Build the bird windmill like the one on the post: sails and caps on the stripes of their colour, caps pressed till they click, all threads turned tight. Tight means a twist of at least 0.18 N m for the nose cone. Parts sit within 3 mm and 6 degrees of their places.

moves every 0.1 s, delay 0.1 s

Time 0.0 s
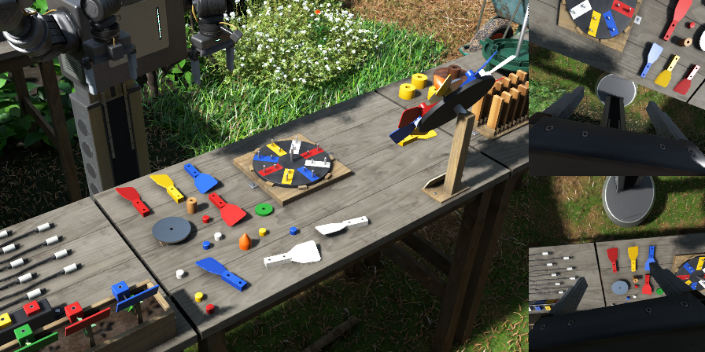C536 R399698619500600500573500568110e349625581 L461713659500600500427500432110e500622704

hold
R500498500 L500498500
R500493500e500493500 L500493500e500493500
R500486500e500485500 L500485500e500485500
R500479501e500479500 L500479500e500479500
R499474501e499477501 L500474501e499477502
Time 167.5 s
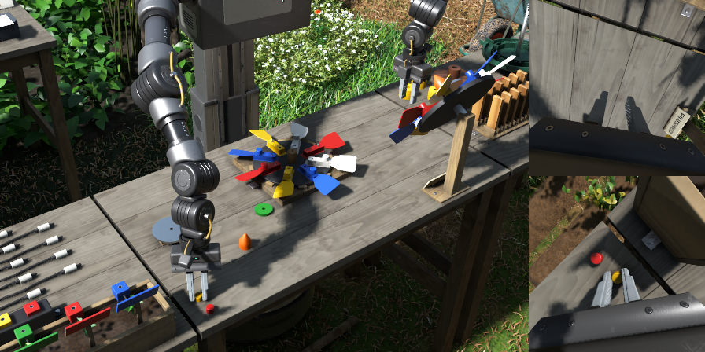C536 R458777508502597474400500492018e436676575 L606745682500600500560500420032e637646725

R500489500
R500483501
R502478506500498499500
R504475513500495499500
R507476523500492500500
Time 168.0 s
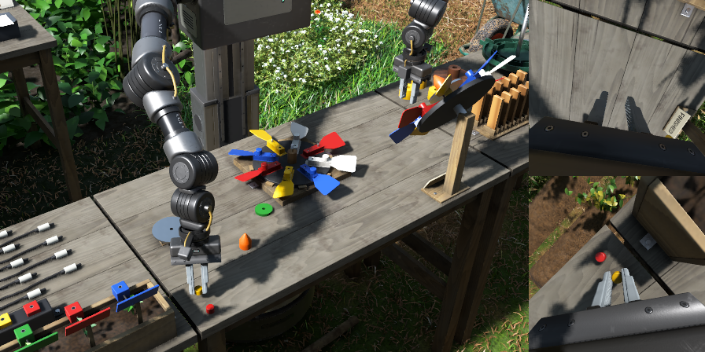C536 R458771509502596474400500491018e431669573 L606745682500600500560500420032e637646725

R510479533501489500500
R513484544501485500500
R516489552501482500500
R518491557501481500500
R518493559501481500500
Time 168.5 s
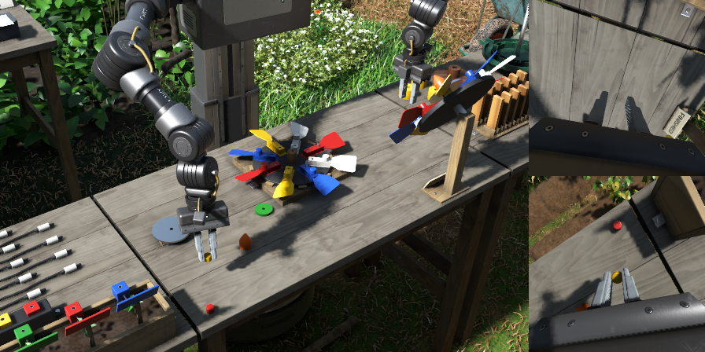C536 R464761527508596475405500469018e416657571 L606745682500600500560500420032e637646725

R519493559501480500500
R519493560501480500500
R519493559500480500500
R518493559500480500500e507494498
R518493559501480500500e514494498
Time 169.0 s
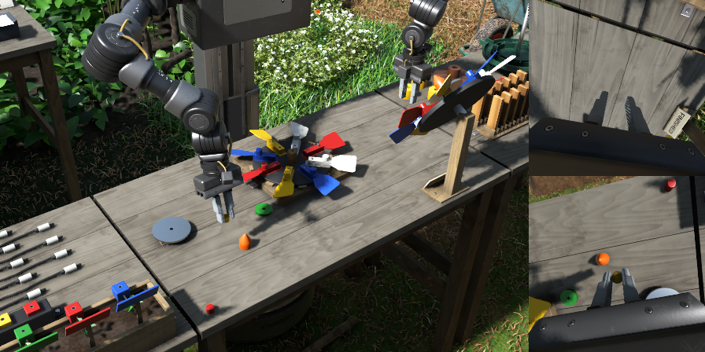C536 R473757558516596479422500438018e412653572 L606745682500600500560500420032e637646725

R518493559501480500500
R518493559501480500500
R517493559501480500500
R518493559500481500500
R517494558500481500500e544500500
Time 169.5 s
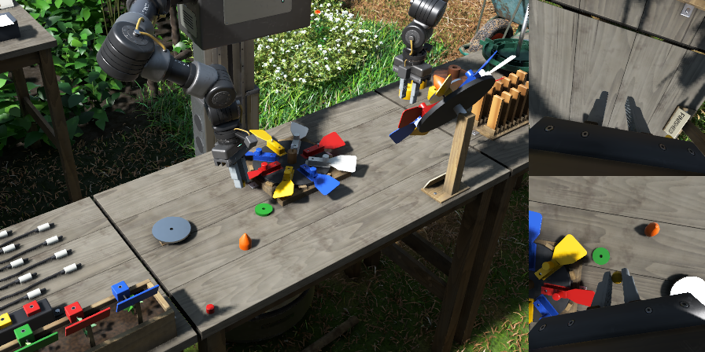C536 R483753589523597487449500414018e422651571 L606745682500600500560500420032e637646725

R518495560500480500500
R518497559500480500500
R518498560501480500500
R517500559501480501500
R516500560500480501500
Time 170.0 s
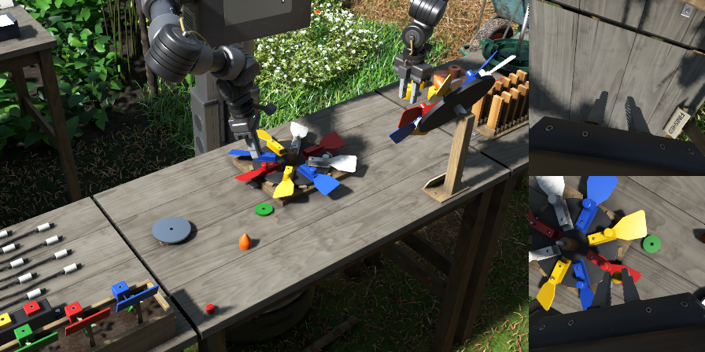C536 R492750619526596495482500402018e449654573 L606745682500600500560500420032e637647725

R517500559500481500500
R516502556500482500500e564508535
R514505549500484500500e553509534
R511509539500487500500e538513528
R507514527500491500500e521520519
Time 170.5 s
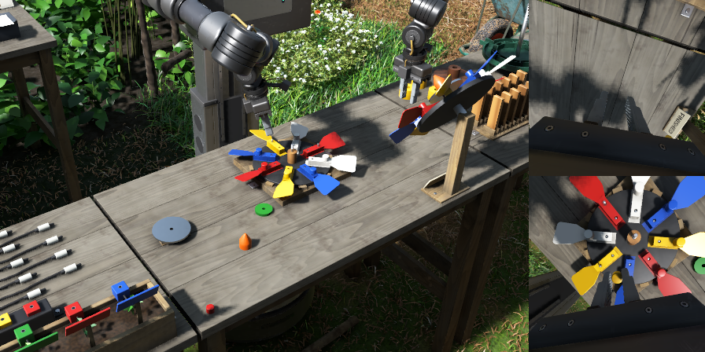C536 R501752649525597504516500401018e483658589 L606745682500600500560500420032e637646725

R504517517500494500500e509522510
R501517508e499521503
R500514502e495516498
R500510500e495511497
R500506500e497507498
